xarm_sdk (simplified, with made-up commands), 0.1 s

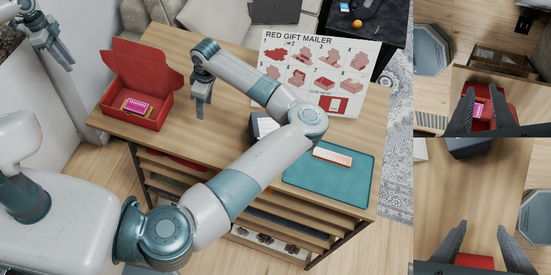R 602 -206 1017, 1 0 -100, -99 14 -1, 59. L 664 299 1041, -5 -34 -94, 97 20 -12, 29. Base. Camera -106 -340 2003, 51 9 -85, 21 -98 3
right.set_servo_cartesian([602.1, -205.7, 1017.2, -179.7, 0.1, -98.1])
right.set_gripper_position(392)
left.set_servo_cartesian([664.2, 299.0, 1041.0, -172.8, 18.8, 103.9])
left.set_gripper_position(191)
base.move(0.0, 0.0, 0.0)

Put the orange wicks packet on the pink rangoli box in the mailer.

right.set_servo_cartesian([598.0, -294.6, 1016.2, -179.9, -0.3, -98.2])
left.set_servo_cartesian([664.2, 299.0, 1040.9, -172.8, 18.7, 103.9])
base.move(-0.2, 0.0, 0.0)
